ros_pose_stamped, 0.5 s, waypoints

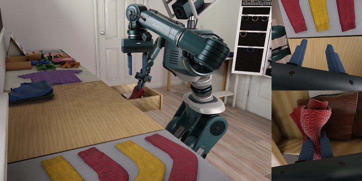R 201 -467 799, 32 9 -94, -91 -26 -33, 14. L 359 327 1125, -1 2 -100, 100 0 -1, 41. Base. Camera 519 1219 1337, -16 -94 -30, -99 17 1
right_pose: {position: {x: 0.2012, y: -0.4671, z: 0.7993}, orientation: {x: -0.785, y: 0.595, z: -0.103, w: 0.134}}
right_gripper: {position: 0.0142}
left_pose: {position: {x: 0.3594, y: 0.3271, z: 1.1253}, orientation: {x: -0.706, y: -0.709, z: -0.003, w: 0.013}}
left_gripper: {position: 0.0410}
base: {forward: 0.0000, left: 0.0000, turn_left: 0.000}

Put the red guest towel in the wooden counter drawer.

right_pose: {position: {x: 0.1791, y: -0.4730, z: 0.7756}, orientation: {x: -0.792, y: 0.599, z: -0.074, w: 0.093}}
right_gripper: {position: 0.0084}
left_pose: {position: {x: 0.3595, y: 0.3271, z: 1.1252}, orientation: {x: -0.708, y: -0.706, z: -0.005, w: 0.012}}
base: {forward: 0.0000, left: 0.0001, turn_left: 0.000}
